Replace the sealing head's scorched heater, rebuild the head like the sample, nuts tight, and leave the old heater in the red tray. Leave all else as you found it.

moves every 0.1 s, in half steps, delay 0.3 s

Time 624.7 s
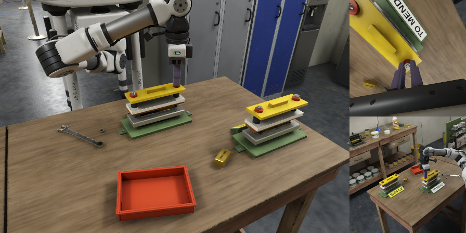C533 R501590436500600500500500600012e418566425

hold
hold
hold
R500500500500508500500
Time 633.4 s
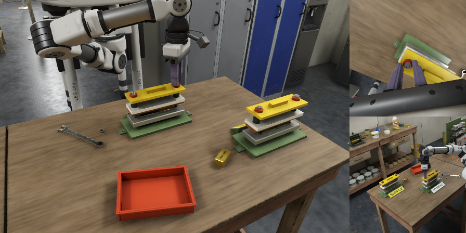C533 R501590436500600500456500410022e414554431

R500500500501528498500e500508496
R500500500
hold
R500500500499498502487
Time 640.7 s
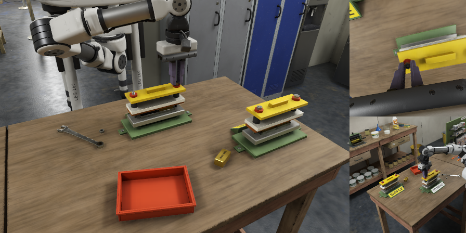C533 R501590436500600500412500452013e414553432

R500500500499386502500e512530484
R500500500499384502500e507516493
R500500500499384502500e502506497
R500500500500384500500e499496502
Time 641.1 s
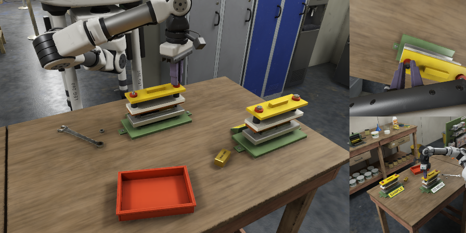C533 R501590436500600500457500410013e416561427

R500500500500384500500e500500500
R500500500499384502500e503502499
R500500500499384502500e501494503
R500500500499386502500e500498500
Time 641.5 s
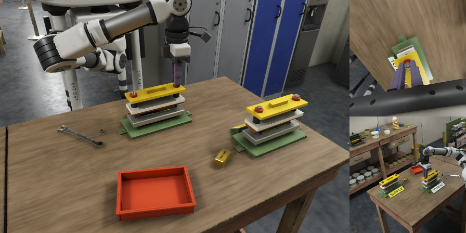C533 R501590436500600500538500407013e417563426

R500500500499386502500e503502499
R500500500501384503500e501496503
R500500500501384503500e500500500
R500500500499384502500e501502498
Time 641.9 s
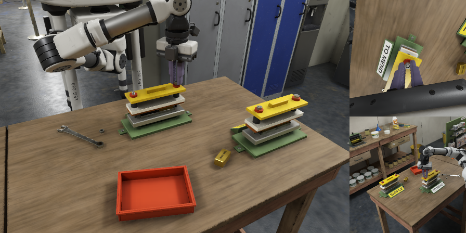C533 R501590436500600499594500465013e417563426

R500500500499384502500e499496502
R500500500499384502500e500500500
R500500500499384502500e501504498
R500500500499384502500
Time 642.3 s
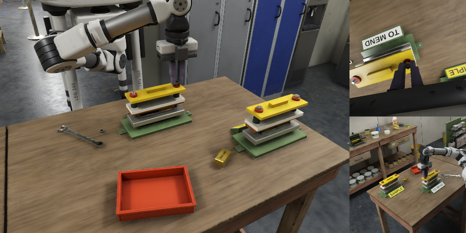C533 R501590436500600500589500546013e417563426

R500500500499392502500e513524487
R500500500501430503500
Re500498500
R498500499500496500500
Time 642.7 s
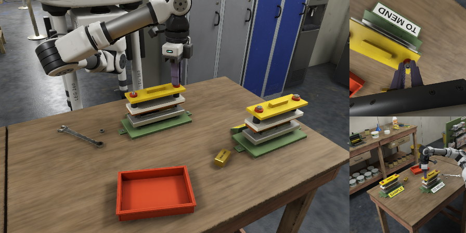C533 R501590436500600500526500597013e418565425

hold
R500500500500500500510
R500500500500500500509
hold
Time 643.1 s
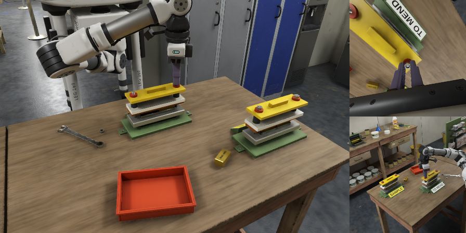C533 R501589436500600500505500600013e419566425

hold
R500500500500508500500
R500500500500546500500
R500500500500588500500
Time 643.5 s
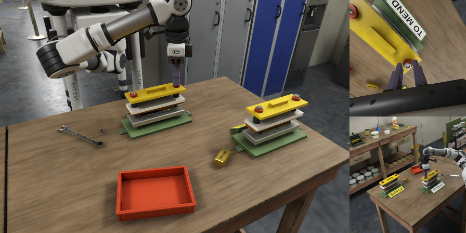C533 R501589436500600500505500600023e419566425

R500500500500612500500e477444530
R500500500501616498500
R500498500501616498500e484460526
R500500500501616498500e492480514
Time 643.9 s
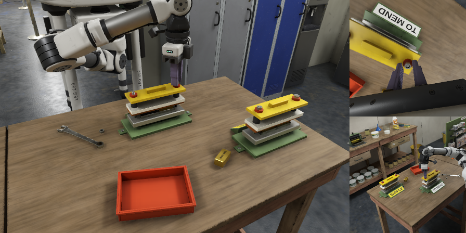C533 R501590436500600500545500589022e417562426

R500500500500616500500e498494503
R499500502500614500500e502506497
R500500500498614499500e503508495
R500500500499616497500e499504497
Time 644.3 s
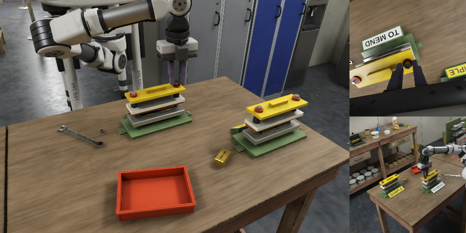C533 R501590436500600500597500526022e414554432

R500500500501616498500e497498501
R500500500501616498500e501496503
R500500500500616500500e501496503
R500500500500616500500e499498502
